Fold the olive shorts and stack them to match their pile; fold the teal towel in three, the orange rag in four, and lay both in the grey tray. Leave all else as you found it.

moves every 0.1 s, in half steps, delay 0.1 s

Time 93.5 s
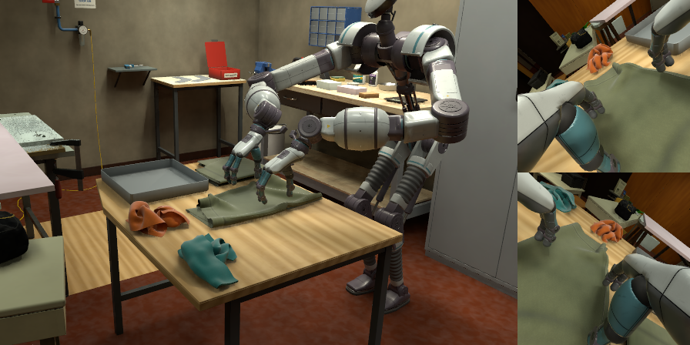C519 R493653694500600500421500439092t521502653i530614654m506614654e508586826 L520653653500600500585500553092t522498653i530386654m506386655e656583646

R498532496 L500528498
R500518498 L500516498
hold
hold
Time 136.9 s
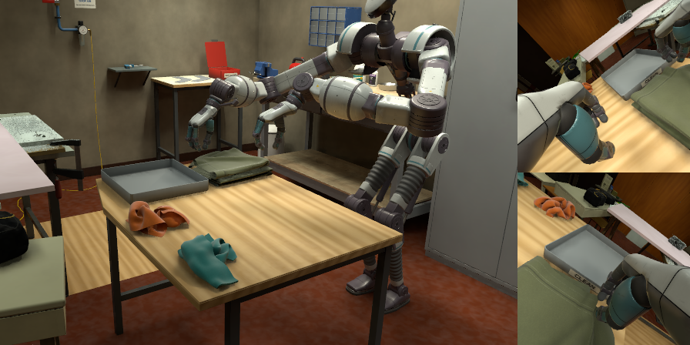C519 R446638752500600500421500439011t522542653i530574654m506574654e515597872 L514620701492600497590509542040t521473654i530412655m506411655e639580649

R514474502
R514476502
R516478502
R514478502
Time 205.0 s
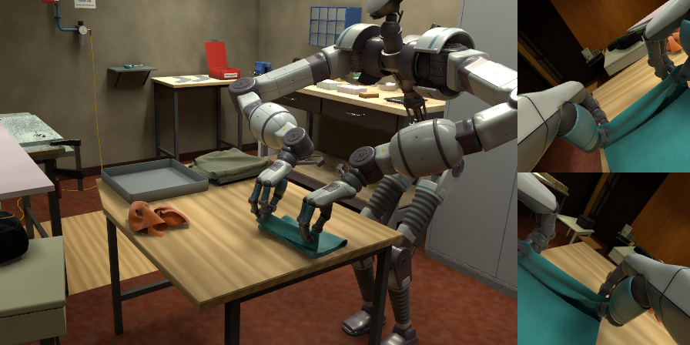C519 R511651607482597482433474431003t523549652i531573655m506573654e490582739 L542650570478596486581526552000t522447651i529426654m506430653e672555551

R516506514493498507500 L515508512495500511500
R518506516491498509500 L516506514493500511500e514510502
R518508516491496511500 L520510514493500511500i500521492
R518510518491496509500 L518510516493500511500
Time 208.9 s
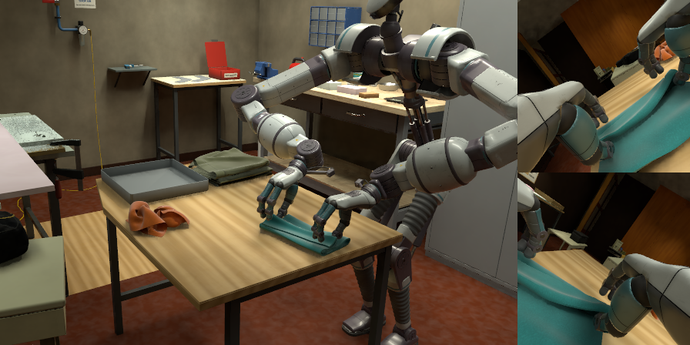C519 R517655613472591470437459434039t521528653i530587654m506588654e493591745 L554656580461589475575546548040t521473653i530412654m506412654e682564554

R507496507509502493500e493486493 L507494505507498489500
R507496507509500491500e495484492 L506494503507498489500t500500501
R507496507507500491500e496486496 L509494505507500489500t500498500
R509498509507502493500 L509496507507500489500t500496499
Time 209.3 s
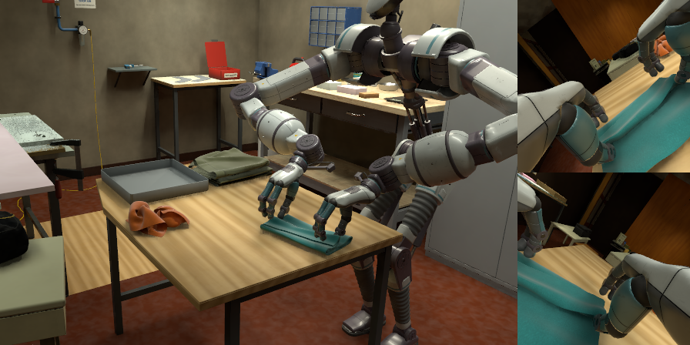C519 R519654614476594475435466432040t521528653i530588654m506588654e492588745 L556655582468593479578538551045t521477654i530412654m506411654e681560554

R511496509509502493500 L511496507507498489500t500496499
R511494509509500491500 L509494507507498489500
R509496509509500491500 L509496507507500489500
R509498511507500493500t500499500i500502500m500501500 L509498509507500489500t500501500i500499500m500499500
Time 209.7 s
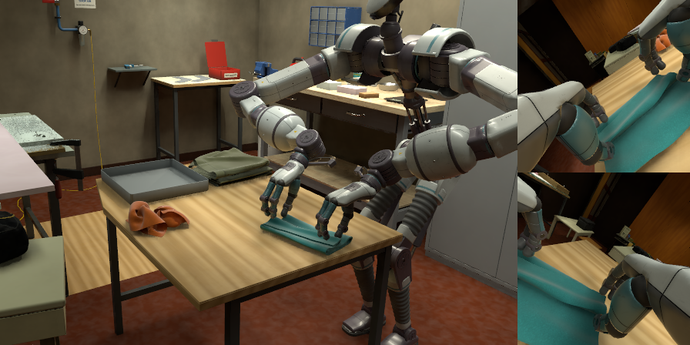C519 R521653617482596481432474431040t521528653i530588654m506588654e491587744 L558654583476596484580529553041t521473653i530412654m506411654e682558553

R511498509507500493500 L509496507507500489500
R511498511507502493500t500498500i500502500m500502500 L509496509507500491500t500502500i500498500m500498500
R513498513507502493500 L509496509507498491500
R518500514509500493500t500497500i500502500m500503500e498490496 L511498509507498491500t500502500i500498500m500498500
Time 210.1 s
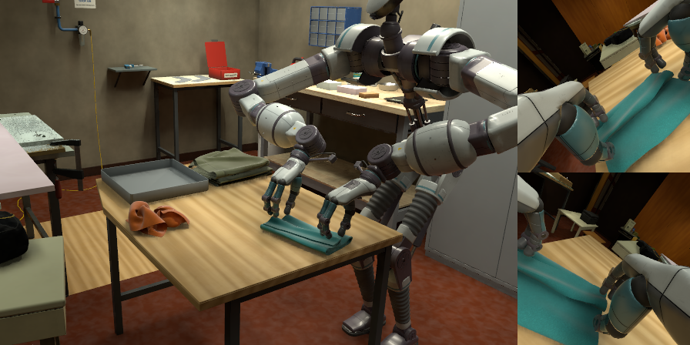C519 R523653619487598486431481430042t521527653i530590654m506589654e491586744 L560654585483598489582520554043t521474653i530410654m506410654e683556553

R518498516509500493500m500502500e498488496 L511496511505500491500
R520498518507500491500t500497500i500503500m500502500e498494500 L513498513505500489500t500503500i500498500m500498500
R522500520507502491500e498498502 L515500512507500489500i500498500
R522500520507502493500t501498500i500502500m500502500 L516498514507498491500t500503500i500497500m500497500
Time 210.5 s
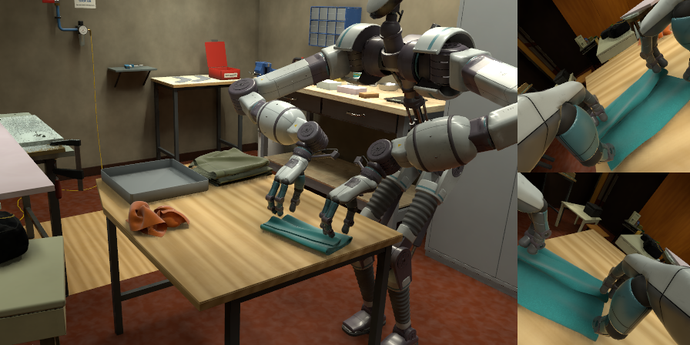C519 R528653623492599492430489430048t521524653i530592654m506592654e490584744 L563653588490599493582513555047t521476653i530408655m506408654e682555553

R524498520507500493500m500502500 L516496514507498491500m500498500
R527502523509500493500t500497500i500502500m500503500 L518500514507500489500t500502500i500498500m500497500
R527502523507500493500 L518500514505500489500
R522502520505500493500 L513500513505498493500m500499500
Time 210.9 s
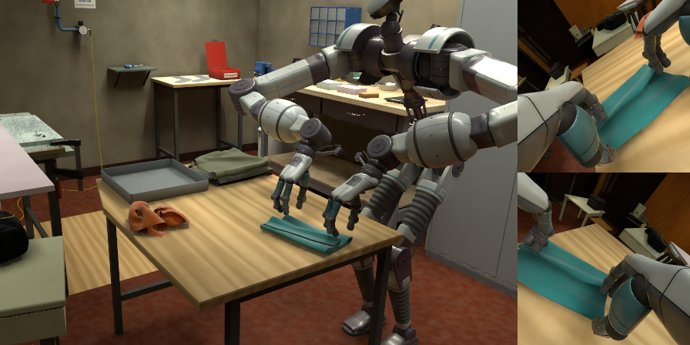C519 R533653627497600497429496430052t521522653i530594654m506595654e490584745 L567653591497600498583504556053t521478653i530405655m505405654e683553553

Re498496500
L500500500500500498500
hold
L500500500
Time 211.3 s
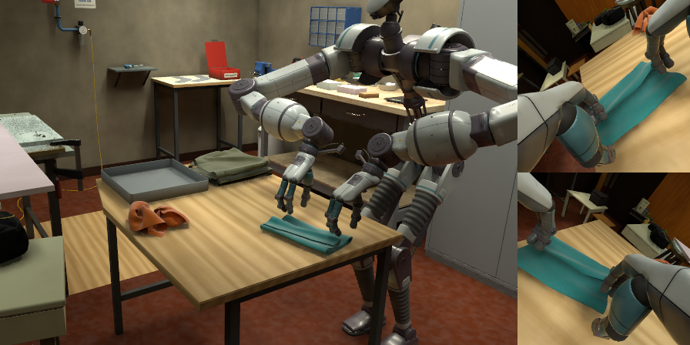C519 R536653630500600499429500430055t521520653i530595654m506596654e490584745 L569653593500600500582500557054t521479653i530405655m505404654e683553553

R498494498502500500500t500498500i500503500m500502500 L500494498502498500500t500503500i500497500m500498500
R496484496504496498500 L495484494502496498500
R491478493504494498500t500497500i500503500m500503500 L493478491502494498500t500503500i500497500m500497500
R485480490504492496500t500496500i500503500m500503500 L489480489504494496500t501504500i500497500m500497500e486486498
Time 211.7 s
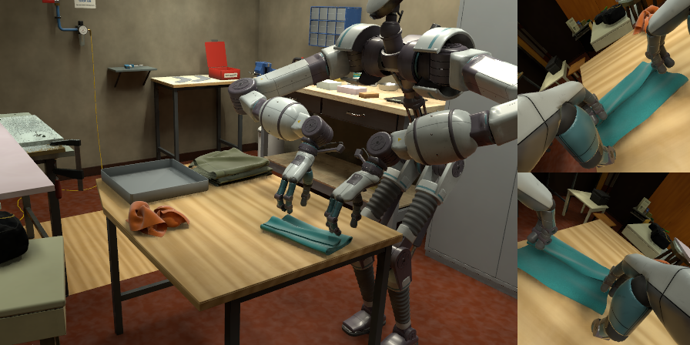C519 R536652630501600501430501429058t521519653i530597654m506597654e490583745 L569652592501600500582499558058t521481653i530403655m505403654e683553553

R478488482504492496500 L487486487504492496500e483486496
R471494473504492498500t500496500i500504500m500504500 L482492484504492496500t500504500i500496500m500496500
R464500462504492498500t500498500i500502500m500502500 L478500480502492496500t500502500i500498500m500498500
R458500450504490496500t500497500i500504500m500504500e496482478 L473502475502492496500t500504500i500496500m500496500
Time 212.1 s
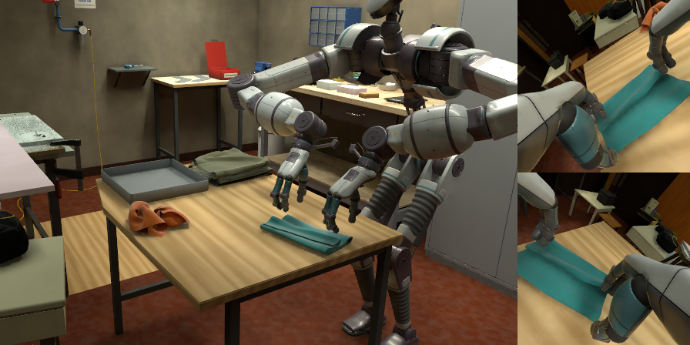C519 R531649626503600504434505425066t521515653i530601654m506601654e489579744 L566648590503600503578495562065t521485653i530399655m505399654e680550552

R454500445502490496500i500502500m500502500e497478472 L471502475504492498500t500502500i500498500m500498500
R452500445502490498500t501496500i500504500m500504500 L471500477504492498500t500504500i500496500m500496500
R459500454502492498500t501498500i500502500m500502500 L476500482502492498500t500502500i500498500m500498500
R470502467502492498500t500496500i500504500m500504500 L485500488502492496500t500504500i500496500m500496500
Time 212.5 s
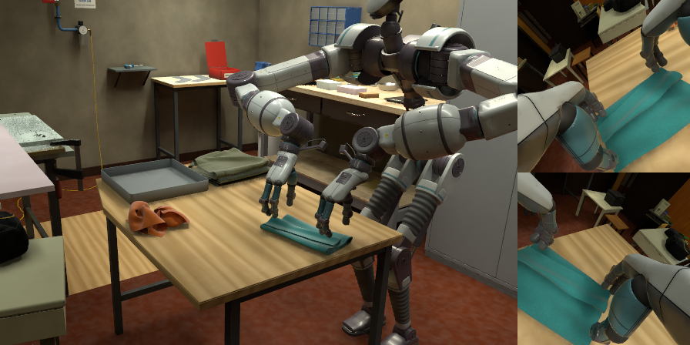C519 R522649615505600507440508421072t521512653i530604654m506604654e488575738 L560649585506600506574492566072t521488653i530396655m505396654e675550551

R482504482502492498500 L491504493502494498500
R493508495 L496506498
R500514500 L500512500500498500500
R502520502 L502516502e492500499
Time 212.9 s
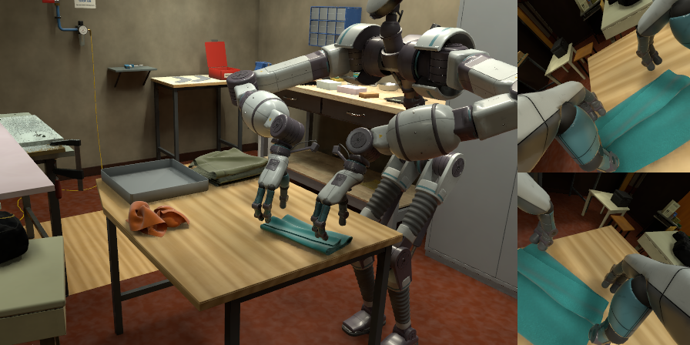C519 R517650611506599509444511418079t521508653i530608654m506608654e489575735 L558650583507599507571490569079t521492653i530392655m505392654e671551551

R504520502e500504502 L502518502
R504518504 L502514502
R505510506 L504512504
R507508509 L507510507
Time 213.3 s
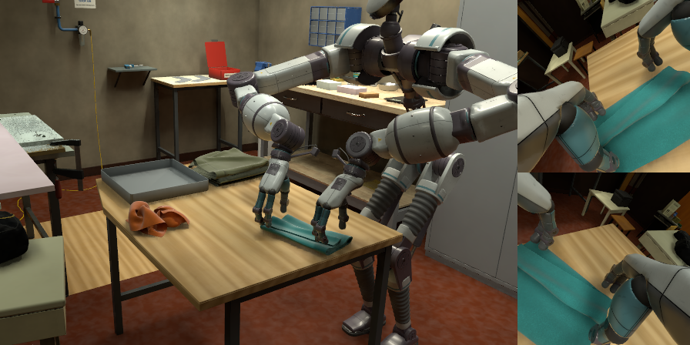C519 R518654611506599509444511418080t521508653i530608654m506608654e489576735 L558653584507599507571490570080t521492653i530392655m505392654e670551551

R509504511 L507506509
R511502513 L509504511
R511502513 L511502511
R511502513 L511502511
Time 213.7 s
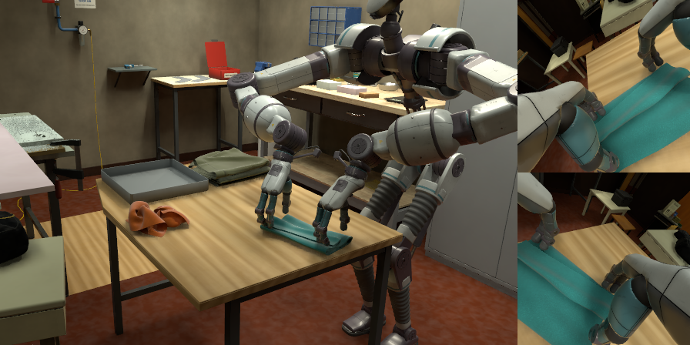C519 R520655613506599509444510418080t521508653i530608654m506608654e489577737 L560654585507599507571490570080t521492653i530392655m505392654e671552551

R511502513 L509500509
R511500511 L509500509
R509500511 L509500509
R511500511 L509500511
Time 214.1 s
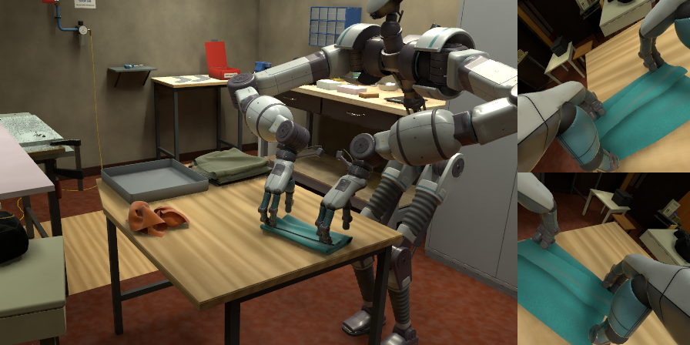C519 R522655616506599509444510418080t521508653i530608654m506608654e489578739 L562654587507600507571490570080t521492653i530392655m505392654e672553551

R511502511 L509500511
R511502511 L511500511
R507502509 L509500509
hold
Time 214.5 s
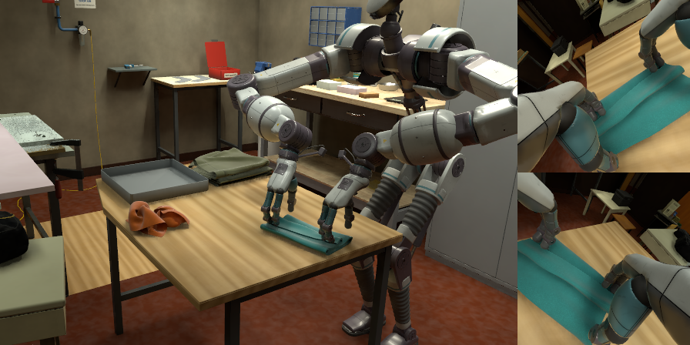C519 R525655618506599509444510418080t521508653i530608654m506608654e489579740 L564654590507600507571490570080t521492653i530392655m505392654e673553551

hold
hold
R507500505e498494500 L502502504
R511498511 L507500507
R513498513 L511500511
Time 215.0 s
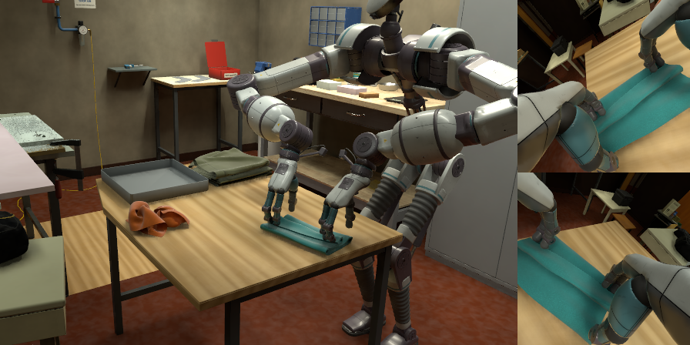C519 R525656619506599509444511418080t521508653i530608654m506608654e489579741 L565655590507599507571490570080t521492653i530392655m505392654e673553551

R511500513 L511498511
R511500513 L509500511
R511500513 L507500509
R511500513 L509500509
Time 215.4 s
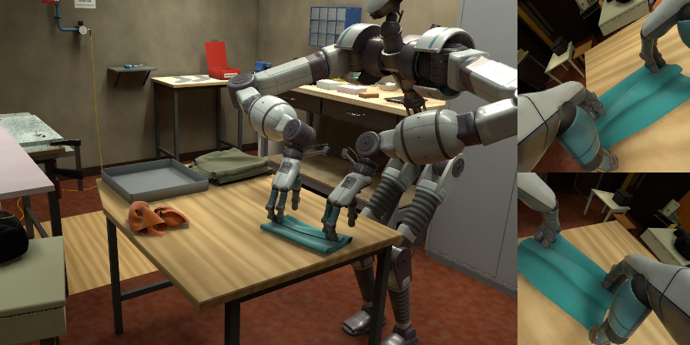C519 R528655622506599509444510418080t521508653i530608654m506608654e489579742 L567654593507600507571490570080t521492653i530392655m505392654e675554552

R511500513 L509500509e500496500
R513500513 L509500509e500496500
R513500513 L509500509e500496500
R511500513 L509500511e502500500
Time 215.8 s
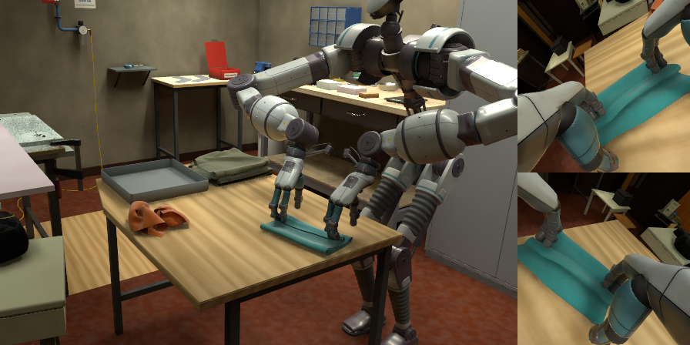C519 R531655625506599509444510418080t521508653i530608654m506608654e489580744 L569654595507600507571490570080t521492653i530392655m505392654e675553552

R511500513 L509500509
hold
R502500502 L502500502
R500500500
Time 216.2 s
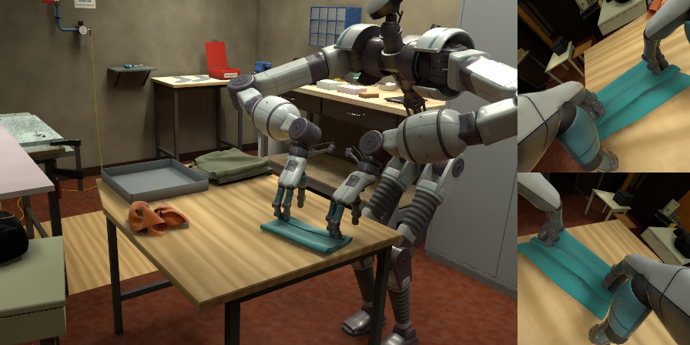C519 R533655627506599509444510418080t521508653i530608654m506608654e489580745 L571654596507600507571490570080t521492653i530392655m505392654e676553552

hold
hold
R502498504 L502498504502500498500
R507498507502500498500 L507498507
R509498509e498492500 L509498509502500498500
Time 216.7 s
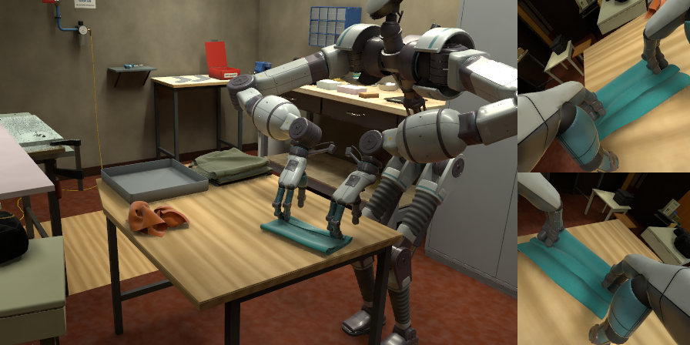C519 R533655627506599509444511418080t521508653i530608654m506608654e489580745 L571654597508599508571489570080t521492653i530392655m505392654e676553552

R509496509504500498500 L509498509502500498500
R509496509 L507496507502500498500
R509498509504500498500 L507496507504500498500
R509498509 L507496509
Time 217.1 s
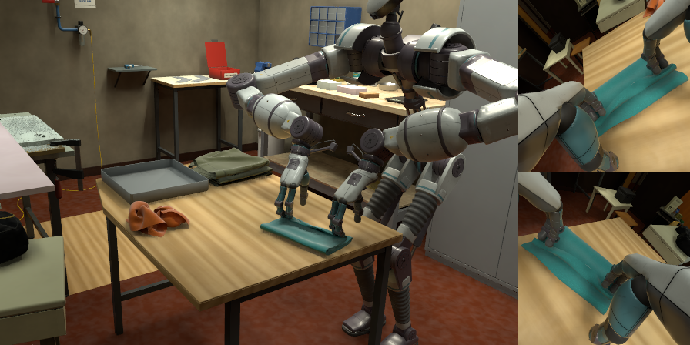C519 R536654629507599511444513418080t521508653i530608654m506608654e488579745 L573654599509599509571487569080t521492653i530392655m505392654e676553552

R509494509 L509496509502500498500
R509496509502500498500 L509496509
R509496509 L509496509502500498500
R509496509504500500500 L507496509
